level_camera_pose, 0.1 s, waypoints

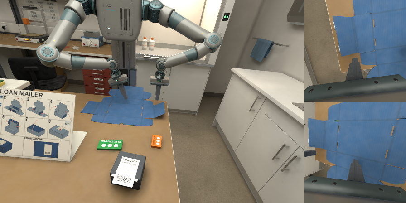R -146 557 941, 37 93 -1, -93 37 1, 0. L 88 546 945, 0 100 0, -100 0 1, 0. Base. Camera 1388, 5 52 85, 100 -9 0
R464639485537593499407537501000 L522637486500600500400500501000 B500500500

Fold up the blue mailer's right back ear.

R463639487537593499407537501000 L522639486500600500400500502000
